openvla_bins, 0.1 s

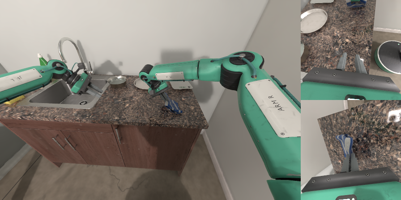R 99 -2 666, 55 66 51, -84 45 32, 3. L -288 -38 607, 66 48 57, 2 76 -65, 26. Camera 1381, 0 -79 -61

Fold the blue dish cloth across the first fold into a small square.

117 135 133 129 132 123 0 128 128 128 128 128 128 61
